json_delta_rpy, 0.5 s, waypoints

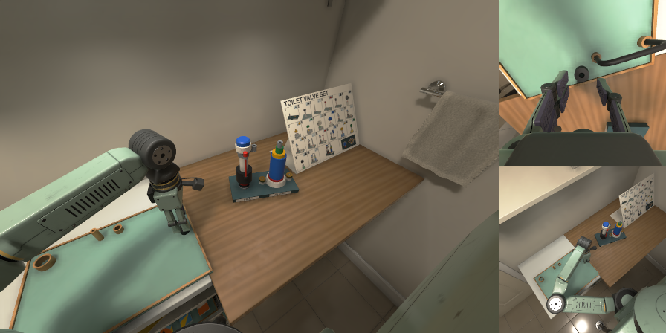R 611 -45 870, 1 -1 -100, 95 -31 1, 47. Base. Camera 228 -44 1342, 65 -40 -64, -52 -85 0

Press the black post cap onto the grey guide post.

{"arm": {"position": {"x": -0.4, "y": 2.1, "z": -9.1}, "rotation": {"roll": 0.2, "pitch": 0.1, "yaw": -0.1}}}
